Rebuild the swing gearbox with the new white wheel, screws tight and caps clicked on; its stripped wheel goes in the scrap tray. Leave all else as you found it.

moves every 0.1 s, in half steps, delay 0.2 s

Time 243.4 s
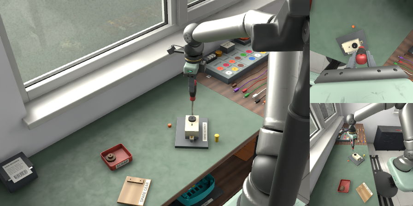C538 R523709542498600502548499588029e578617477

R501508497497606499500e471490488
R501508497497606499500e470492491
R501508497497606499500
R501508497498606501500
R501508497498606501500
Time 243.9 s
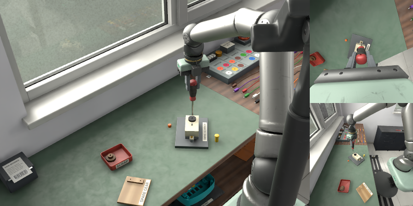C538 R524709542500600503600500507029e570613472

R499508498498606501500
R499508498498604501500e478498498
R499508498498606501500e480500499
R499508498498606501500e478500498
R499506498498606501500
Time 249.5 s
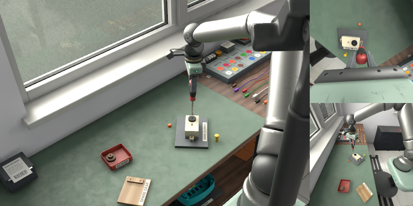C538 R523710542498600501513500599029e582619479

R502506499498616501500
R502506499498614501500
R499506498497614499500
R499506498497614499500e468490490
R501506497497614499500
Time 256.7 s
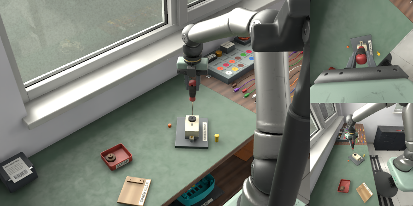C538 R524710542501600502587500450029e565612471

R499506498499614503500
R499506498499614503500
R497506497498614501500
R497506497498612501500e480500498
R497506499499592503500
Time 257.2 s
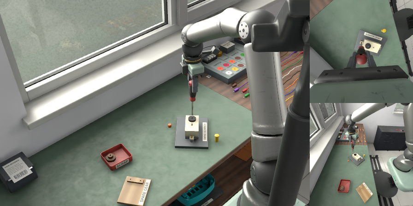C538 R524710542502600500507500400029e557611469

R497506499499566503500
R497506499501536502500
hold
hold
hold
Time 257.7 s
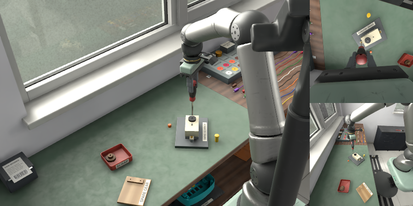C538 R524710542502600499447500415029e554611468

R497498499498492501500
R497492499498480501500
R497492499501464502500
R500496500501446502500
R503500501500420500500e520502507
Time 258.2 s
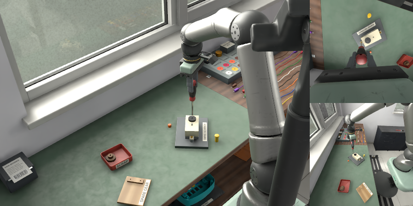C538 R523709542502600499457500410029e555611468

R500500500500400500500
R500498500500392500500
R500498500500390500500
R501500502500390500500e529504512
R501500502500390500500
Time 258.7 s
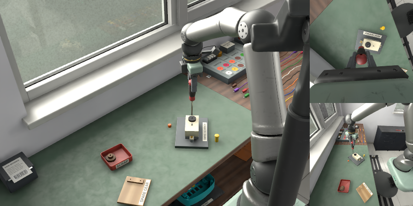C538 R523709542502600501541500409029e561611469

R500500500500390500500
R497500499500388500500
R500500500499388498500e532510515
R500500500499390498500
R501500502500390500500
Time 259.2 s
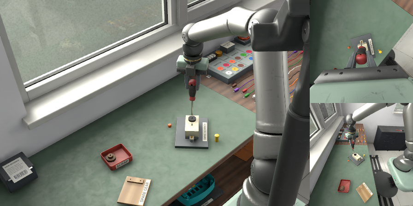C538 R523709542500600502600500503029e569613472

R498500501500390500500
R500500500500390500500e535518518
R500500500500388500500
R500500500500388500500
R497500499500390500500
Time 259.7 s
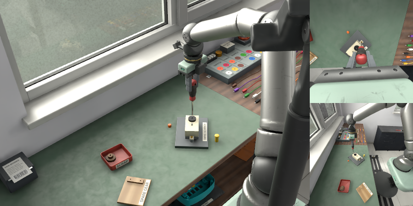C538 R523709542499600501546500589029e578617477

R499500498500390500500e536528524
R500500500500390500500
R500500500500390500500
R499500498500392500500
R502500499500412500500e525528520
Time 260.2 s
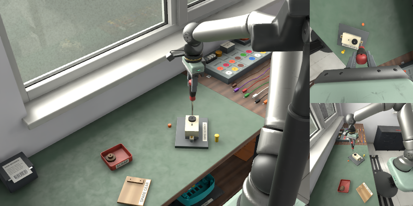C538 R523709542498600499453500588029e587624483

R502500499500438500500
R500500500500466500500
hold
hold
hold
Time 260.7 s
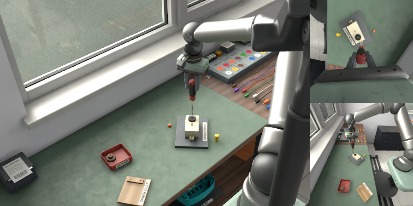C538 R523709542499600499411500545029e591628486

R499500498500500500500
R501502497
R501506497
R500510500500504500500
R500508500498528501500
R500506500498554501500
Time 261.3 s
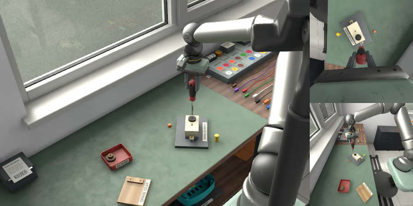C538 R523710542499600499411500546029e591628486

R499506498498572501500
R499506498497584499500e479480487
R497506499497588499500
R500506500498590501500
R499506498498588501500
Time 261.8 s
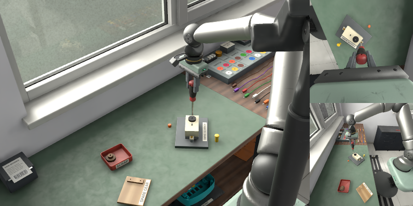C538 R523710542498600500453499588029e585623482

R499506498497588499500e476484488
R499506498497590499500
R499506498498590501500
R499506498498590501500
R499506498497588499500
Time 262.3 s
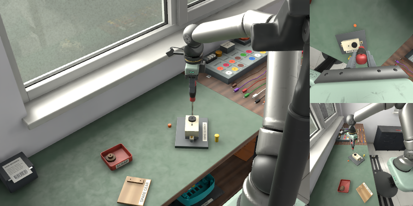C538 R523710542498600502542499591029e578617477

R500500500500496500500
R500500500
hold
hold
hold
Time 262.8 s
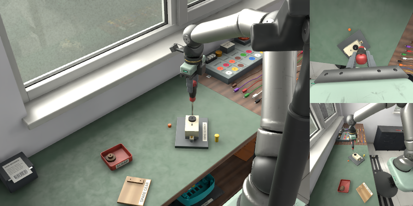C538 R523710542498600502555499584029e576615475

R500492500
R500482500
R499466498500496500500
R499460498500492500500e508492488
R500458494500480500500
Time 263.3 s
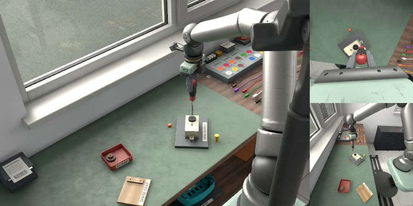C538 R523706542499600502554499584029e576614474

R499464487500464500500
R498472479500448500500
R497480473498434501500
R497486471498418501500e526502496
R497494467500406500500e532506500
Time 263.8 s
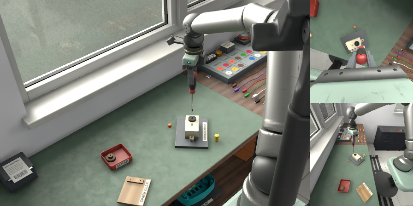C538 R523697537498600501516499599029e579612470

R497498462500400500500e535508501
R495500461500396500500e534510503
R496500463499394498500e534514508
R497500462499394498500e537518511
R497500460500396500500e538520513
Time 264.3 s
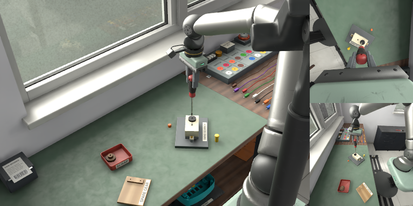C538 R522696528498600499435499576029e589615471

R497502462500398500500
R499506466499404498500
R498510468498412501500
R497514473498426501500
R498520479500440500500
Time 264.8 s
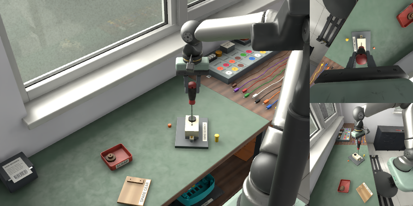C538 R521698517500600498402500481029e598621475

R498528484500458500500
R500534489500472500500
R500530496500486500500
R499520498500496500500
R500510500
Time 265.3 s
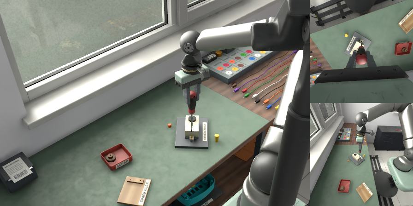C538 R521705513501600498415500447029e601626479

R500502500500500500500
hold
hold
R500500500
R500504500
R500506500
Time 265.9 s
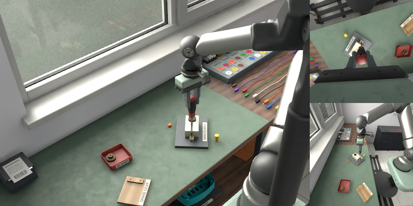C538 R521707513501600498416500446029e601627480

R500508500
R500508500
R500508500e503510507
R500508500e503508507
hold
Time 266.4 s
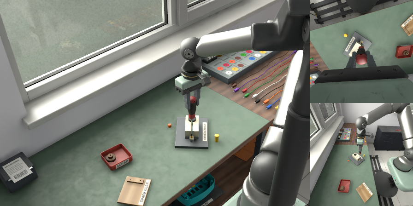C538 R521709513501600498415500447029e601628481

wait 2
R500506500
R500508500500502500500
R500510500500518500500
R500510500500540500500
R500510500500562500500
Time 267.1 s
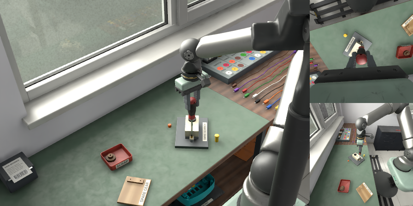C538 R521709513501600498414500449029e601627481

R500510500500578500500
R500510500500586500500
R498510501500588500500
R498510501500586500500e472472475
R500510500500586500500e472474475
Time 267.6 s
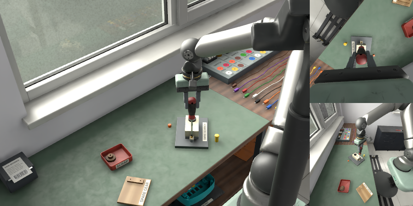C538 R520709513500600498402500521029e594618473

R500510500500586500500e469472472
R500510500500588500500e467472472
R500510500500588500500
R500510500500584500500
R500510500500568500500
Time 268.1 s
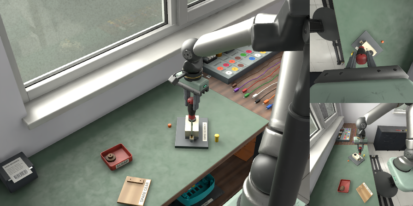C538 R520709514498600499449500586029e586610465

R500510500500550500500
R500510500500528500500
hold
hold
R500508500
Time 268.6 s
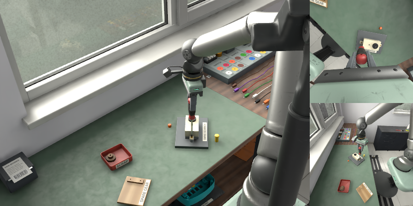C538 R520709514498600500486500599029e581607461

R500508500498504501500
R500508500498524501500
R500508500500548500500
R500508500500576500500e477490486
R500508500500596500500e473490483
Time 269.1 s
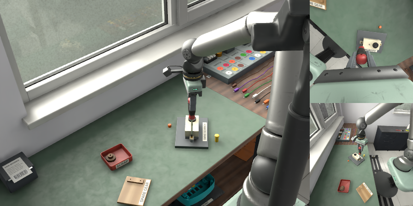C538 R520709514498600500499500600029e578606460

R500508500500604500500
R500508500500606500500
R501508502500606500500
R502508499501606502500
R502508499501606502500
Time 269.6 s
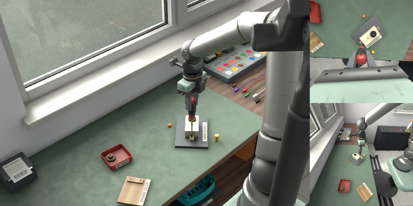C538 R520709514499600502579500561029e570603454

R500508500500606500500e484498498
R500508500498606501500e487500501
R502508499501606502500e486500497
R499508498500606500500
R500508500500606500500
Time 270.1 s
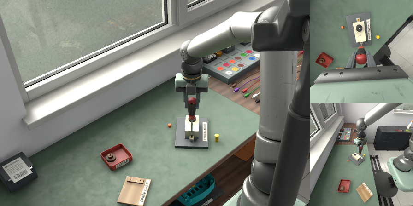C538 R521709514501600502590500456029e565602451

R500508500501606502500
R502508499501606502500
R499508498500606500500
R499508498500604500500
R499508498500584500500
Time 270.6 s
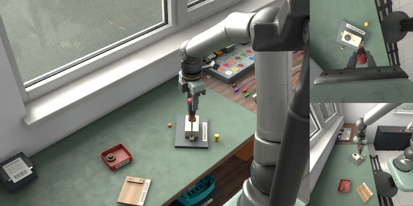C538 R521709514502600500521500402029e561601450

R500508500500560500500
R500508500500534500500
hold
hold
R500500500500492500500
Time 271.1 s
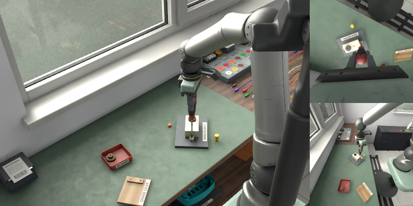C538 R521710514502600499464500407029e559601450

R500494500500480500500e510498498
R500492500500464500500
R500494500500446500500
R498498501500422500500
R500500500500400500500
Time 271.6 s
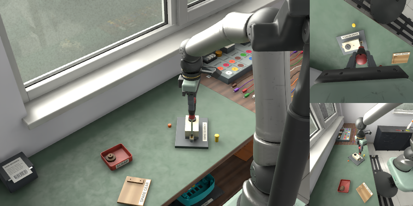C538 R521708514502600500491500400029e560601449

R501500502500392500500
R501500502500390500500e518500506
R498500501500388500500
R499500503500388500500
R498500501500390500500
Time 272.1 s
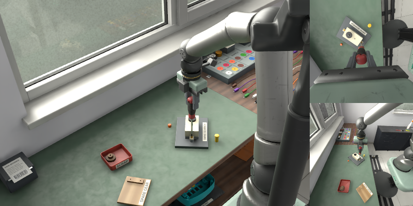C538 R521708514502600502573500432029e564601450

R500500500498390501500
R500500500500390500500e522506512
R498500501500390500500
R498500501500390500500
R497500499500388500500
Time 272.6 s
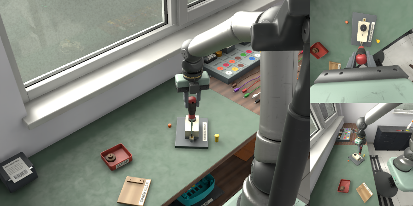C538 R521708514499600502591500542029e569602453

R499500498500388500500e530510520
R499500498500390500500
R500500500500390500500
R499498498500390500500e537518528
R502500499500390500500
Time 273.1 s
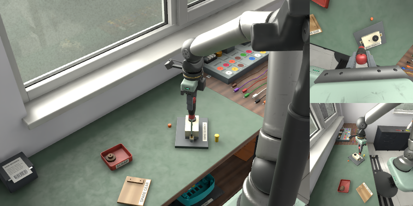C538 R520709514498600500507500600029e577605458

R502500499500388500500
R499500498500388500500e543530536
R502500499500394500500
R502500499500414500500
R499500498500438500500
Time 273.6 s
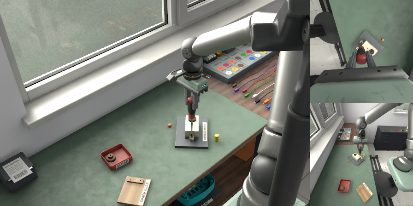C538 R520708514499600498416500554029e588612467

R500500500500466500500
hold
R500500500500498500500
hold
hold
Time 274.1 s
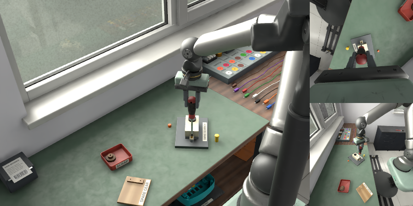C538 R521708514500600498404500527029e591615470

R499500498
R499502498
R499506498
R500510500500504500500
R500508500498524501500
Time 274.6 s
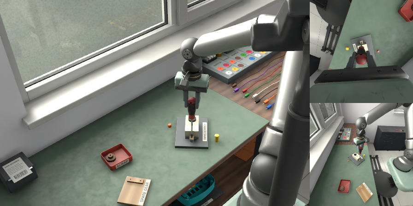C538 R520709513500600498404500528029e591615470

R500506500498552501500
R497506499500582500500e473478477
R497506499500602500500
R498506501498612501500
R500506500498614501500
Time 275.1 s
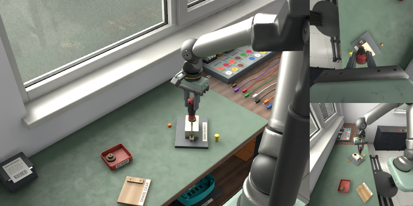C538 R520710514499600499443500582029e585610465

R500506500500614500500
R500506500500616500500e464482476
R500506500498614501500
R500506500498614501500
R500506500500614500500
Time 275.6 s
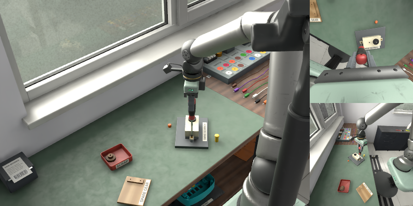C538 R520710514498600501537500593029e574604457

R500506500500614500500
R502506499499616503500e481496491
R502506499499616503500
R502506499498614501500
R499506498500614500500
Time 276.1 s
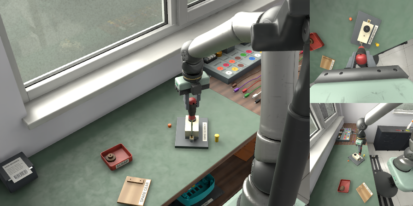C538 R521710514499600502599500510029e567602452

R499506498500614500500
R501506497498614501500
R502506499499614503500e492500501
R501506497500616500500
R499506498498616501500
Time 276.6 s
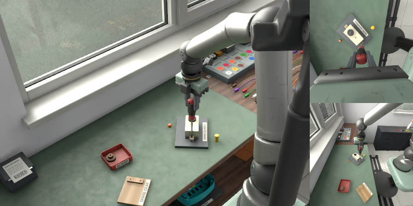C538 R521710514502600501546500411029e562601450

R499506498500610500500
R499506498500590500500
R499506498498566501500
R500506500498538501500
hold
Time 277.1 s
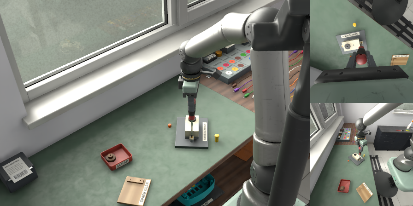C538 R521710514502600499466500406029e559601449

hold
hold
R499500498500492500500
R499494498500480500500
R500492500500464500500
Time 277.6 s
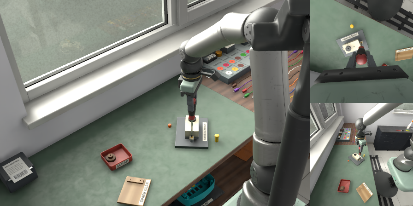C538 R521710514503600500468500405029e558601449

R501496502498446501500
R501498502498422501500e515502505
R500500500500400500500
R501500502501390502500
R498500501500390500500
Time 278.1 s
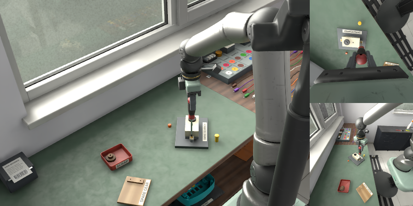C538 R521709514502600500528500404029e561601449

R501500502500390500500
R498500501500390500500e518500508
R498498501500390500500
R498500501500388500500
R498500501500388500500
